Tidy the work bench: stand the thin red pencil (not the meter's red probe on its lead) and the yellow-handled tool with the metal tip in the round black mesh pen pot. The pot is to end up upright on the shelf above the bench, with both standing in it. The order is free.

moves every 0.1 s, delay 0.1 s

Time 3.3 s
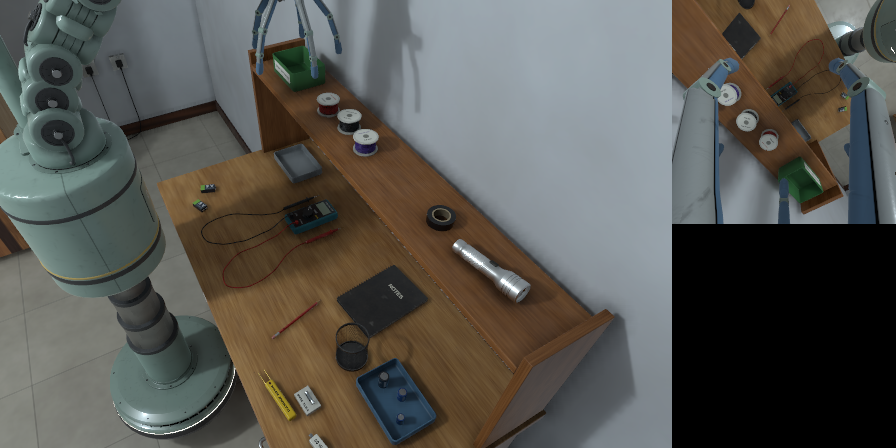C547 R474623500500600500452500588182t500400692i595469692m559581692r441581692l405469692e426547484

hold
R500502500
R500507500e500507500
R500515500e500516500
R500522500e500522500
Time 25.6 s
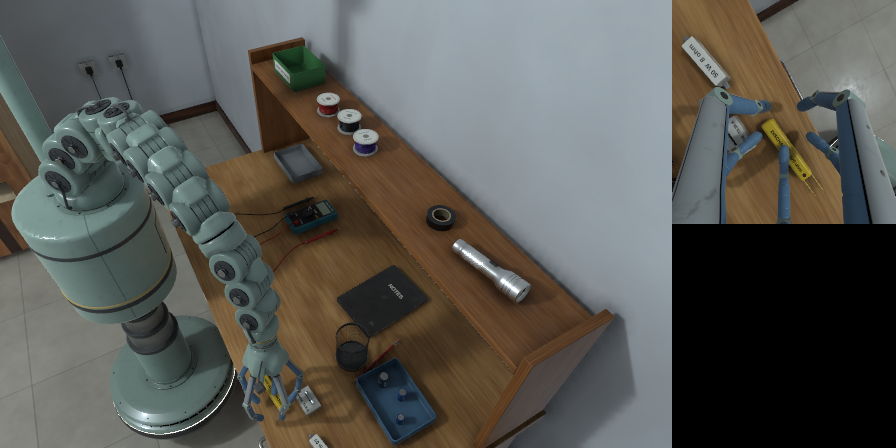C547 R460765363503597474441522577061t500461692i537488692m523532691r481527690l463488692e435646402

R489501517r493510503
R494497510503501501500r492511503
R501493505507501502500
R507495500511500502500r494508501
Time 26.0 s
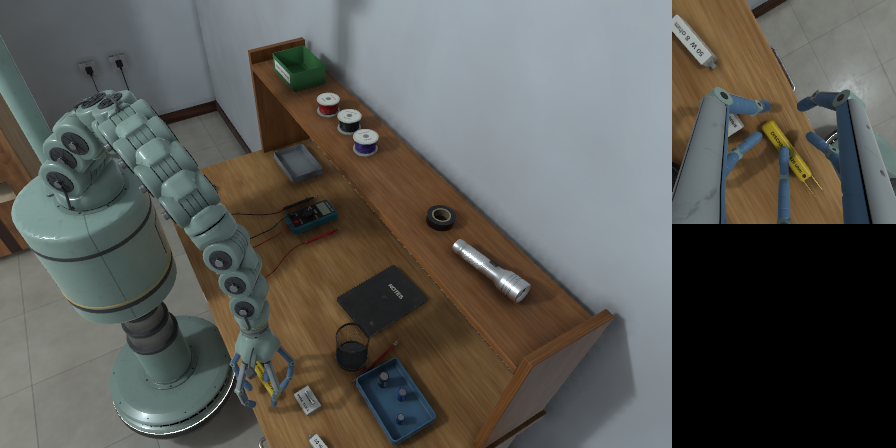C547 R455765369502597475441521578065t500461692i537488692m523532691r477531692l463488692e432643403

R510500501515500502500r501499499
R512502502515500501500r504495499
R510504503512500500500r504494499
R507502503507499500500
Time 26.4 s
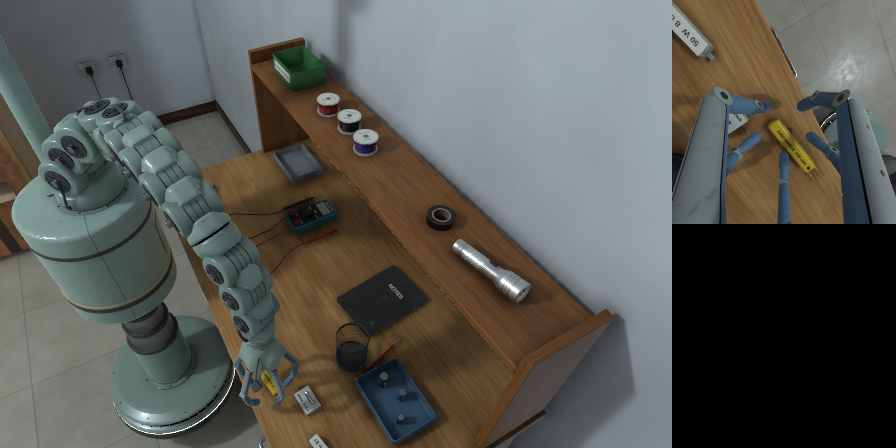C547 R458764371499600494441505581069t500461692i537488692m523532691r474536692l463488692e434645398

hold
hold
hold
hold
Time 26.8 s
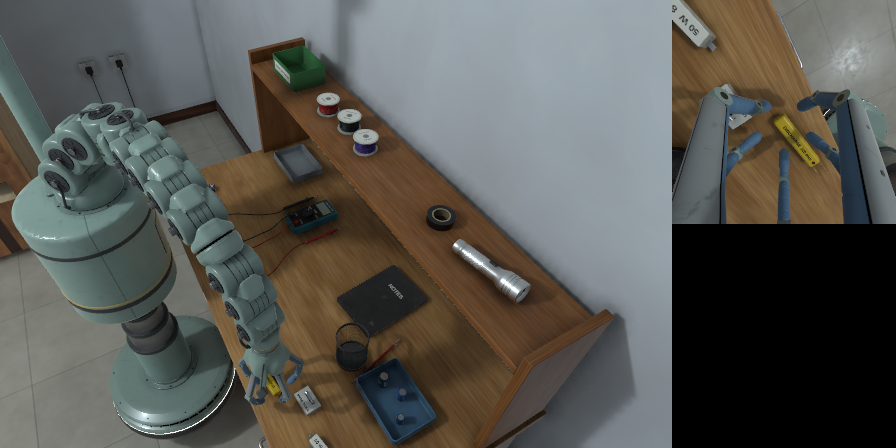C547 R460765372499600500440499580066t500461692i537488692m523532691r477532692l463488692e436647396

R501507501
R501513503t500504500i497501500m499498500r502497500l503501500e504508497
R500515502t500506500i495502500m497496500r503495500l505502500
R499511501t500506500
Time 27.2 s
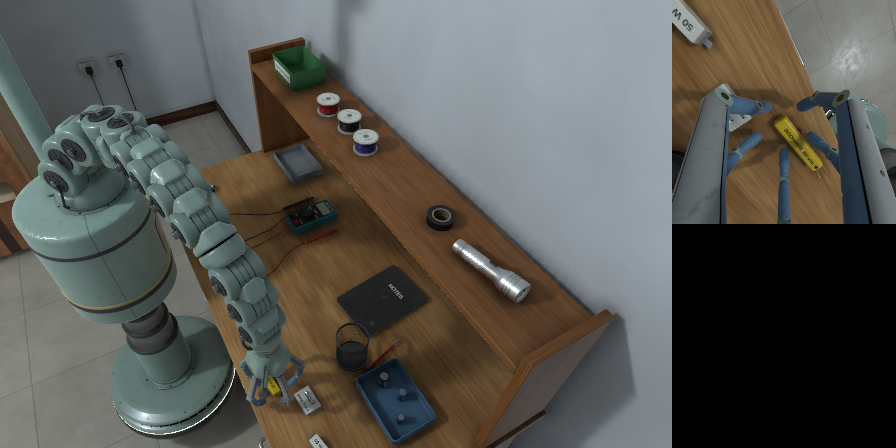C547 R460768372499600500440500580063t500463692i536488692m522531691r478531692l464488692e436649396

R499506502t500504500i495502500m497496500r503495500l505502500
R500503501t500503499i497501499r502497499l503501499
Rt500508498i490503497m494492498r506491497l510503497
R500500500t500505500i496501500m498497500r503496500l504501500
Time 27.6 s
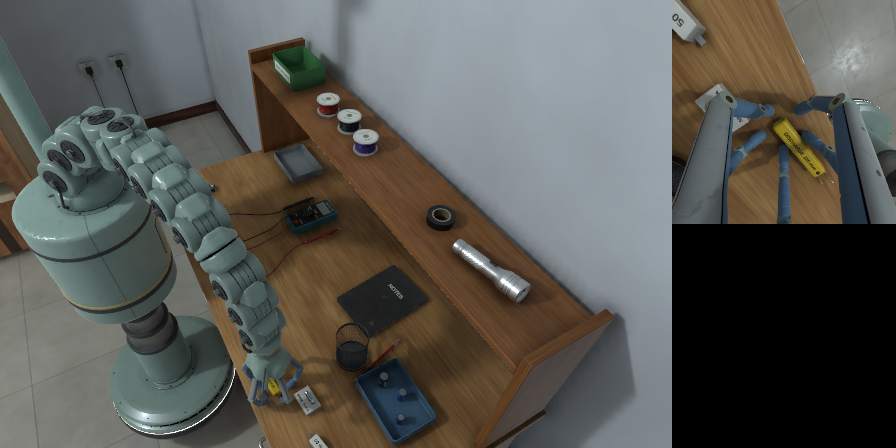C547 R460771373499600500440500580050t500469691i530490691m519526691r481525691l470490691e437651396

Rt500509501i493502501m496494501r505494501l507502501
Rt500510501i492503502m502502501r498503501l508503502
Rt500512500i490503500l510503500
Rt500506500i489504500l511504500
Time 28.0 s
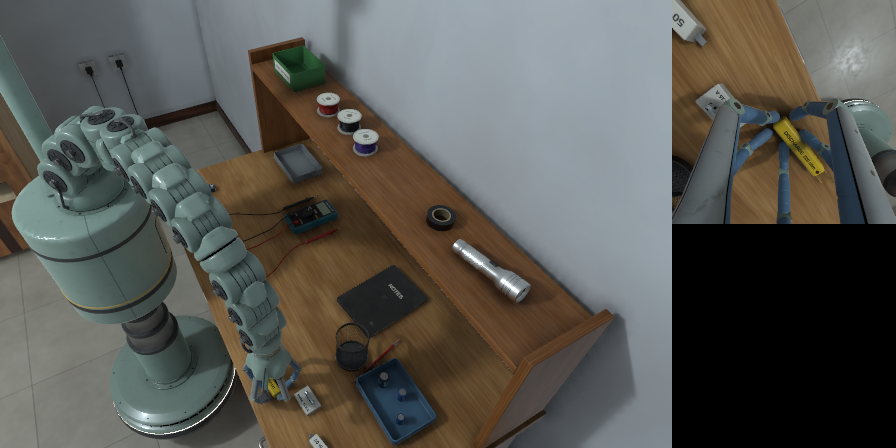C547 R460771373499600500440500580038t500481692i520493692m517523692r484523692l480493692e437651396

Rt500506498i492503497m491488497r509488497l508503497
Rt500512494i483505492m484478493r516478493l517505492
Rt500518491i475508487m481473489r520473489l525508487
Rm483476489r517476489
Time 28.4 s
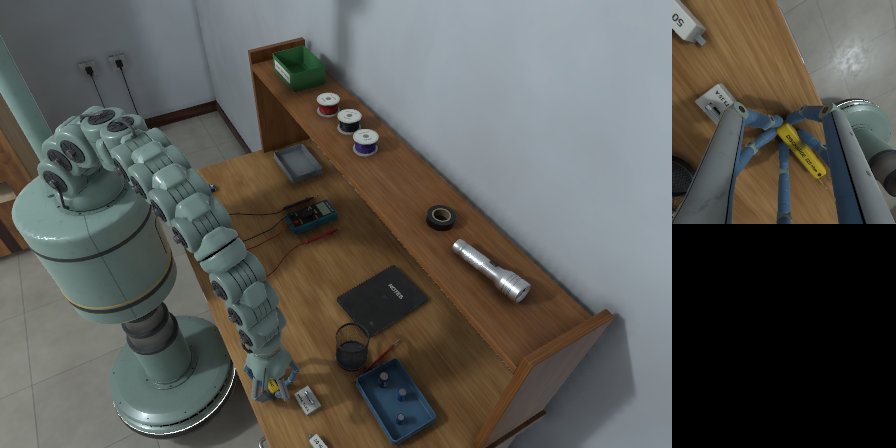C547 R460771373499600500440500580029t500487690i515495691m515520691r486520691l485495691e437651396

hold
Rt500515493r517476489
Ri476507489l523507489
Ri476507489r517476489l523507489
R500499500
R500493500i476506489m484476489r517476489l523506489
R500485500i476506489m484476489r517476489l523506489
R502473501498501499500i476506489m484476489r517475489l523506489
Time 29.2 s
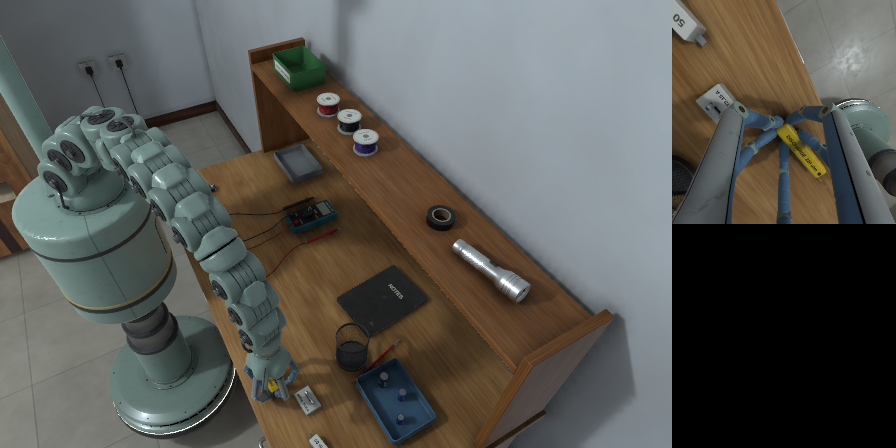C547 R460770373499600500440499580028t500488690i515495690m514520691r486520691l486495690e436650396

R503463502495502499500i476506489m484476489r517475489l523506489
R504461504490504498500i476506489m484476489r517475489l523505490
R507462505485505496500i476506489m484476489r516475489l523505490
R510465506483505495500i476505489m484475488r516475488l523505489
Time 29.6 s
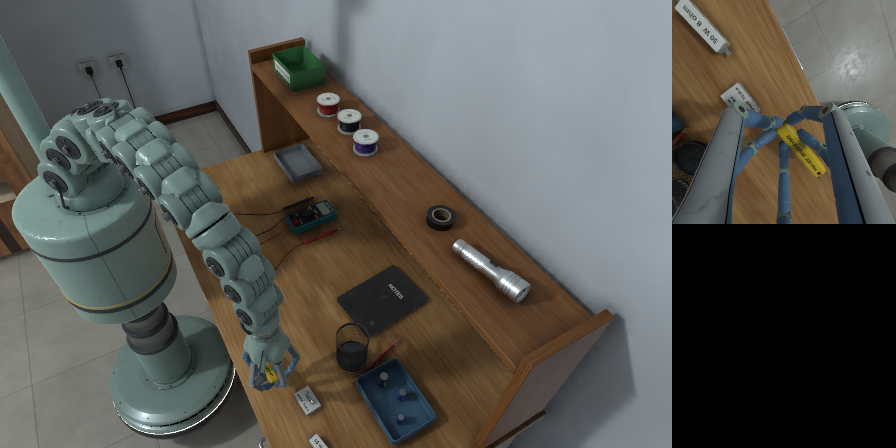C547 R461756373502600492443508582028t500488690i515495690m514520691r486520691l486495690e434636399

R510468506483506495500i476505489m484475488r516475488l523505489
R511471506483506494500i476505489m484475488r516475488l523504489
R513471507483506493500i476505489m484475488r516475488l523504489e511484550
R513474508483506494500i476505489m484475488r516474488l523504490e510491551
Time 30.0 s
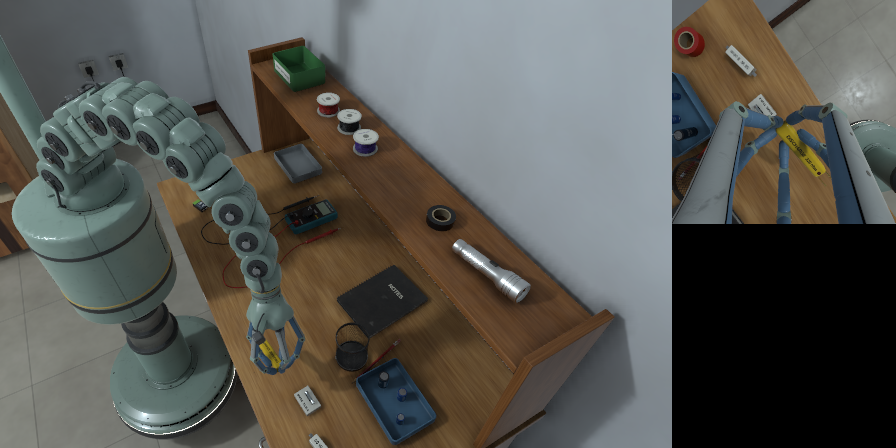C547 R466742374508594466451533581028t500488690i515495690m514520691r486520691l486495690e437623415

R519474508483506492500i476504489m484475488r516474488l523504490e510498555
R520476509484506492500t500514494i476504489m484475488r516474488l523504490e508505557
R521478510484506492500i476504489m484475488r516474488l523503490
R523481510483505492500i476504490m484474488r516474488l523503490
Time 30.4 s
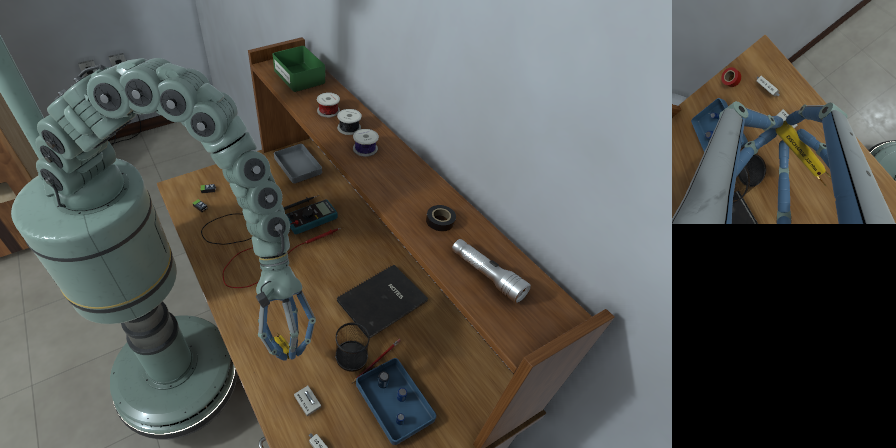C547 R473730376514581444462557573028t500488690i514495690m514520691r486520691l486495690e440621438

R524482509482505492500i476504490m485474488r516474488l523503490
R527484511483504491500i476504490m485474488r516474488l523503490
R527486511483504491500i476504490m485474488r516474488l523503490
R527488511483503490500i476503489m485474488r516474487l523503490
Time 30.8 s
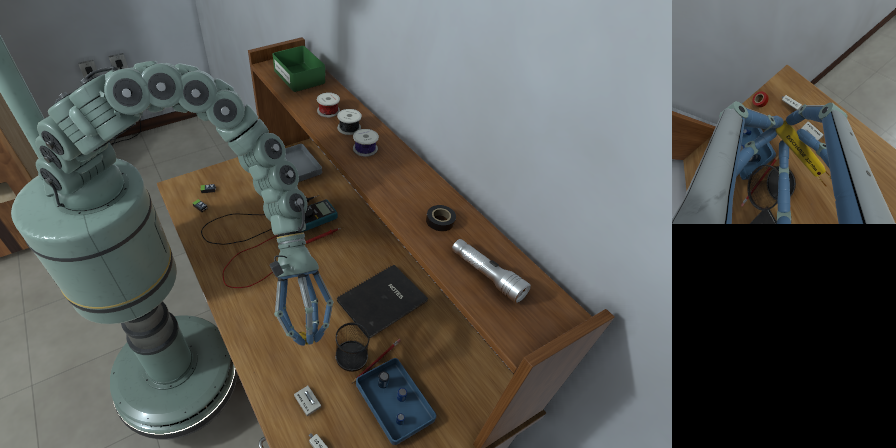C547 R484721379518563425475577558028t500488690i514495690m514520691r486520691l486495690e442630456

R528489511483502490500i476503489m485474488r516474487l523503490e509532510
R532489512484502490500i476503489m485474488r516474487l523503490e514533504
R536490512485502491500t500515494i476503490m485474488r516474488l523502490e517537499
R530497509490501494500i476503490m485474489r516474488l523502491e513535494
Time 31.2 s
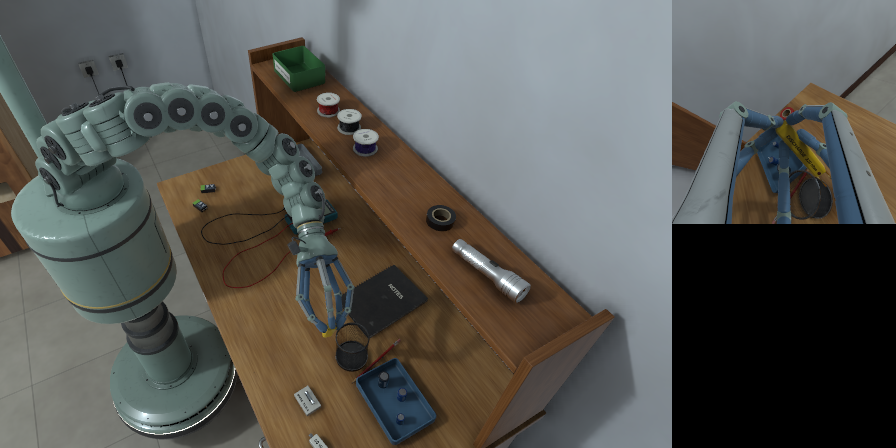C547 R496714383522541411489591539028t500488690i514495690m514520691r486520691l486495690e446643460

R521505506495500497500i476503490m485474489r516474488l523502491e510528493
R511506501i476503490m485474488r516474488l523502491
Ri476503489m485474488r516474487l523502490
Ri476503489m485474488r516474487l523502490
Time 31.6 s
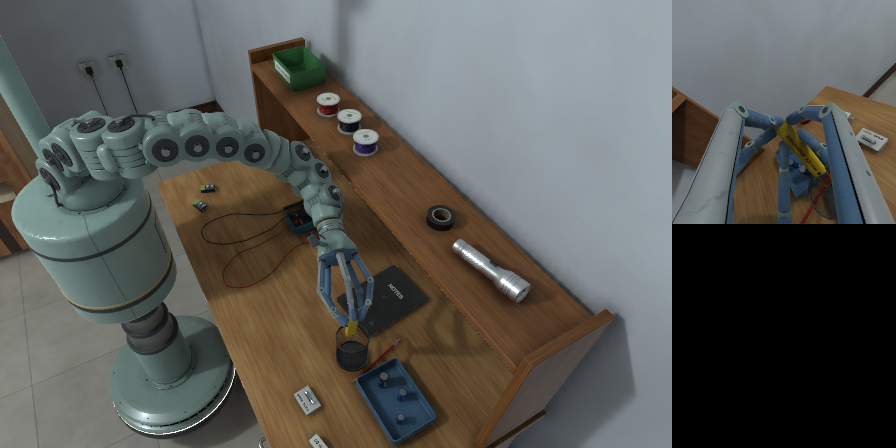C547 R506714386523531408495595531028t500488690i514495690m514520691r486520691l486495690e450654458

Ri476502490m485474488r515474488l523502490
Ri476502490m485474488r515474488l523502490
R499506503500500499500t500515493i476502490m485474488r515474487l523502490
R499515508500501497500i476502490m486474488r515474487l523501490
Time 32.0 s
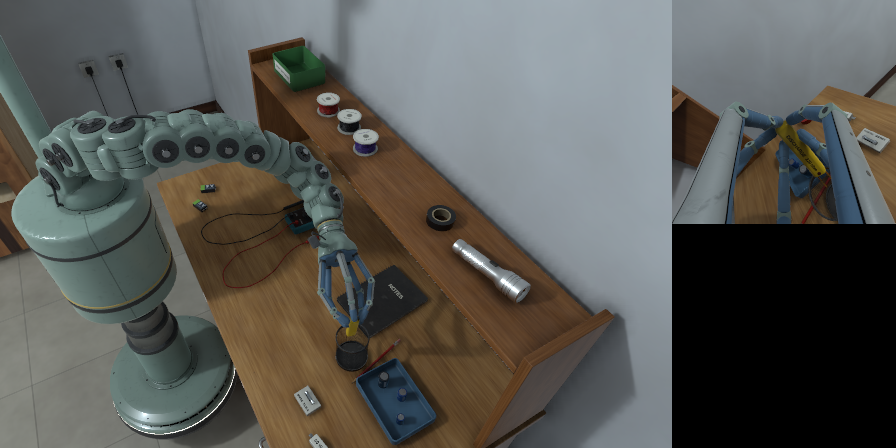C547 R506714386523531408495595531028t500488690i514495690m514520691r486520691l486495690e450654458

R498526510500501496500i476502490m486474488r515474487l523501490
R496533508501501496500i476502490m486474488r515474488l523501491
R494536506501500497500i476502490m486474488r515474488l523501491
R495534505i476502490m486474488r515474488l523501491
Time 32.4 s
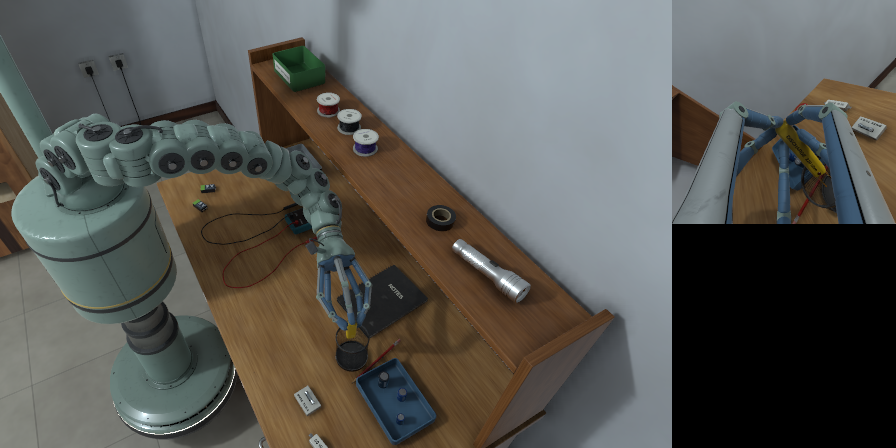C547 R505724389523531408499595531028t500488690i514495690m514520691r486520691l486495690e450663459

R496530504500500500500t500508497i488501496m493487495r508486495l512501496
R497522502t500501500i500500501m500500501r500500501l501500500e505516506
R498514502t500499500i501500500m500501500r499501500l499500500
R498505501t500498500i501500500m501501500l499500500
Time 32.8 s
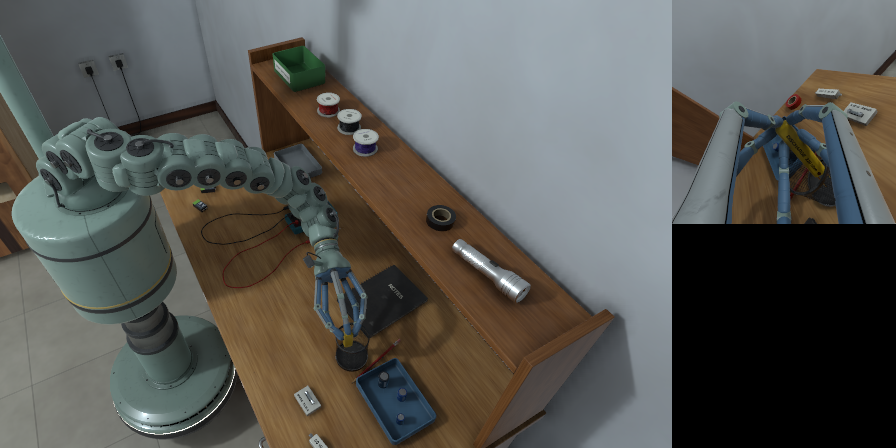C547 R504736391524530408501595531030t500487690i515495691m515521691r485520691l485495691e451673460

Rt500498499i501500499r499501499l498499499
R500500500t500497499i502499499m501501499l498499499
Rt500489501i510497500m504506500r496506500l491497500
Rt500488502m505507500r495507500l491497501
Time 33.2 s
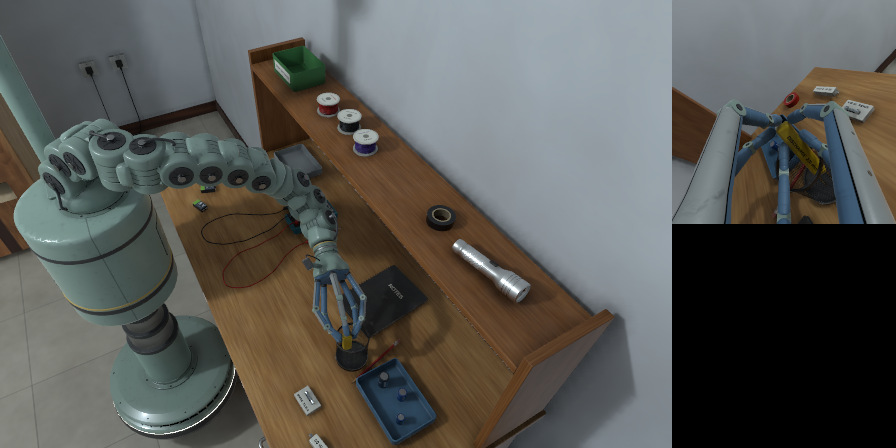C547 R503738391524530408501595531036t500485690i517494691m517523691r483523691l483494690e451674460

Rm503505500r497505500
Rm500499500r500500501
Rt500498500m498497500r502497500
Rt500499500m497496500r503496500
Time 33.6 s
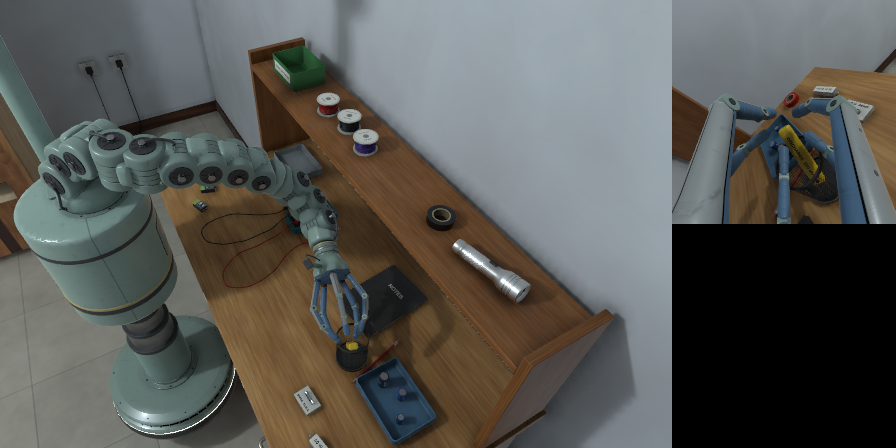C547 R503738391524530408500595531053t500473691i527491691m521528691r479529691l474492691e451674460

R500499500m497496500r503496499
R501492500502501499500r502497500
R501485501505502498500t500496500i504499500m501501500r499501500l496499500
R501485501510503496500t500491500i509497500m505507500r495506500l491497500
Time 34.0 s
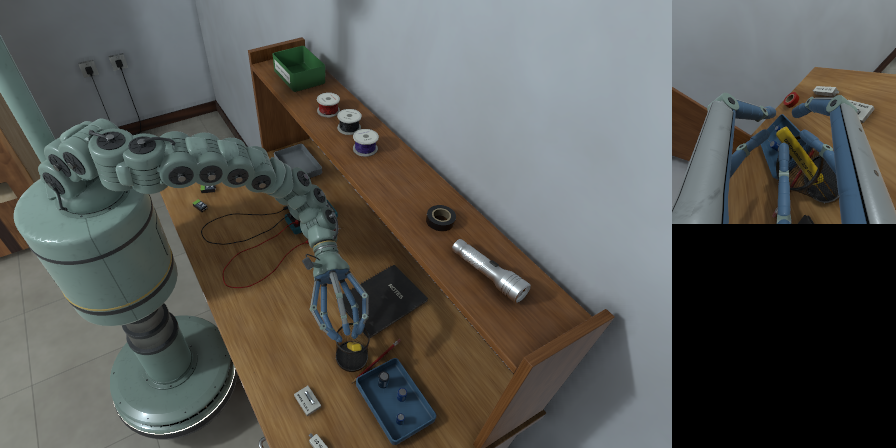C547 R503737391523531408501595532045t500472691i527491691m517524691r483524691l474491691e451672461

R501491500514505494500t500486500i514496500m508511500r492511500l486495500
R501492499516506493500t500484500i516495500m510513500r490513500l484495500
R501493501517507493500t500483500i517495500m510514500r490514500l483495500
R502492501516508493500t500483500i517495500m511514500r490514500l483494500e503470487
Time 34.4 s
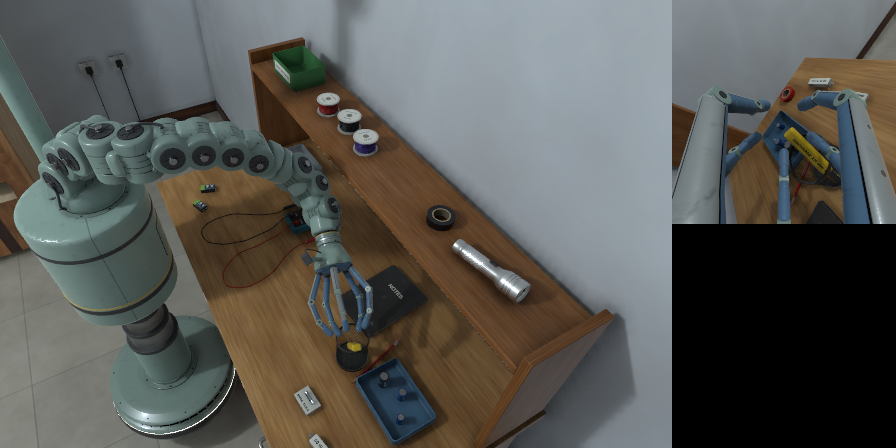C547 R504733391521545413511587548072t500457691i540487691m525534691r475534691l460487691e451659459

R503494501516508494500t500483500i517495500m511515500r490514500l483494500
R503494500516509495500t500483500i517495500m511514500r489515500l483495500
R502494501517509495500
R504494503516509495500
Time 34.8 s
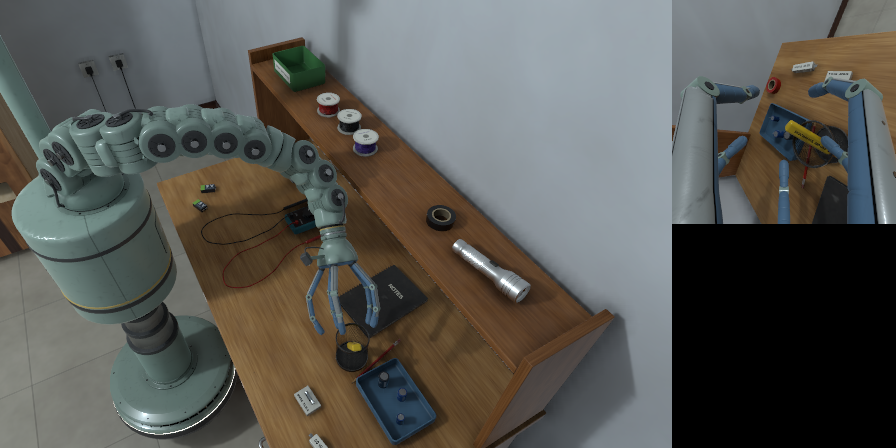C547 R504731392516563424525572564118t500435692i562480691m538553692r462552692l438480691e452647454

R504495502516510495500r499501500
R504496503515510496500
R504496502514510497500
R504498502511509498500
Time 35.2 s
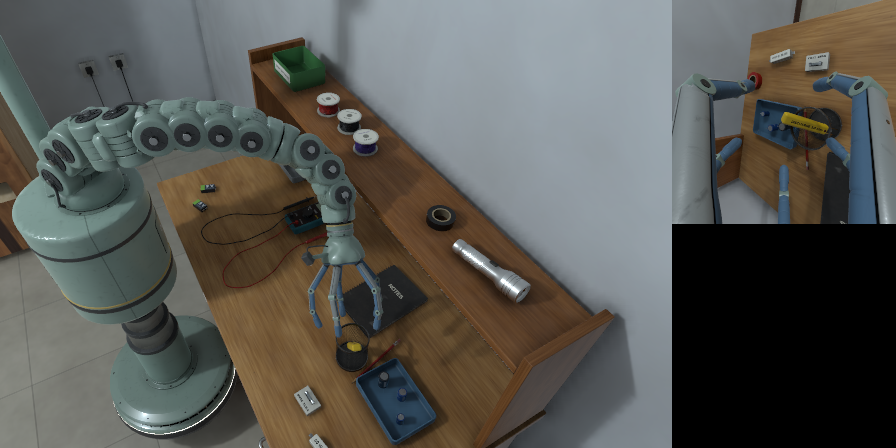C547 R505729395510578438540554574129t500429692i567478691m542557692r458558692l433478691e454638447

R503500503508506498500
R502500503505503499500
hold
hold
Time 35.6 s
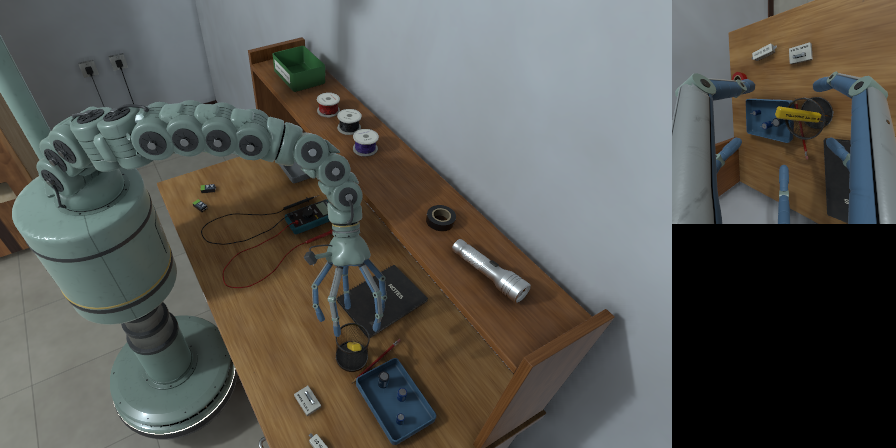C547 R506729396507585448548543576129t500429692i568478691m542557692r458558692l433478691e456637443

hold
hold
hold
R500510500
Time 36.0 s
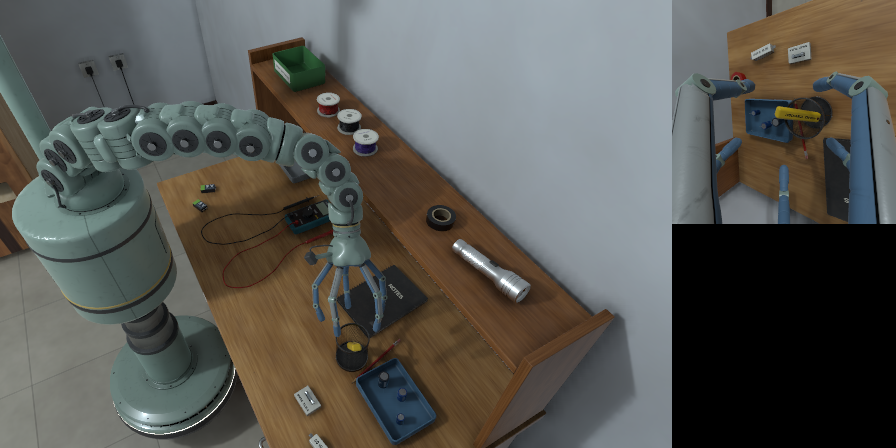C547 R506729396507585448548543576129t500429692i568478691m542557692r458558692l433478691e456637443

R499522500
R499533500
R499538500
R500540500
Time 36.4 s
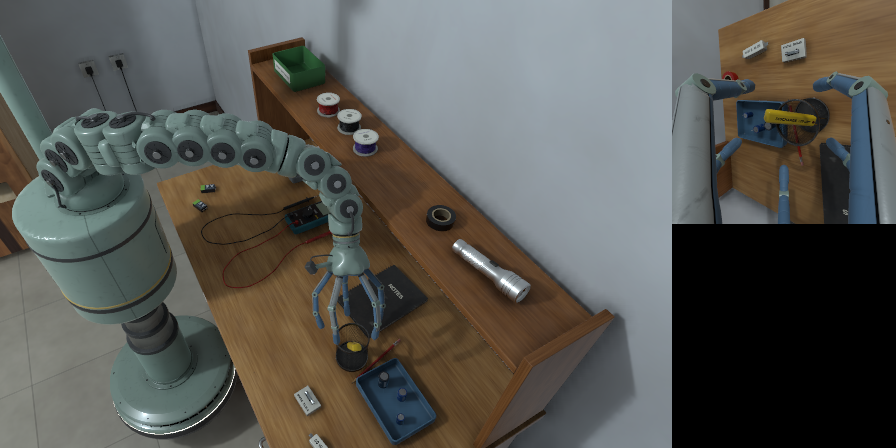C547 R506739396506585448548543576129t500429692i568478691m542557692r458558692l433478691e457643442

R500540501
R501533501
R500527500t500504500i497501500m499498500r501498500l503501500
R500521500t500506500i495502500m497496500r505493500l505502500
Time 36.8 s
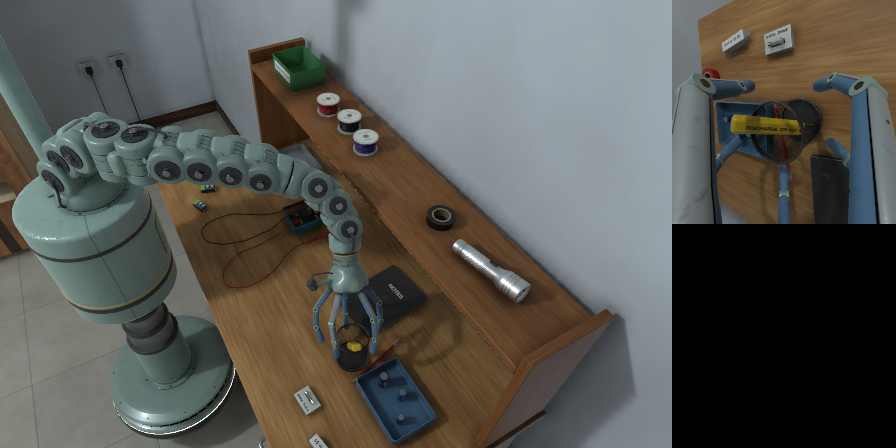C547 R506755396506585448548543576129t500429692i567478691m542557692r458557692l433478691e458657441

R500516500r503496500
R499510500t500502500i495502500m497496500r503496500l505502500
Ri495502500m497496500r502497500l505502500e497506498
Rt500501500
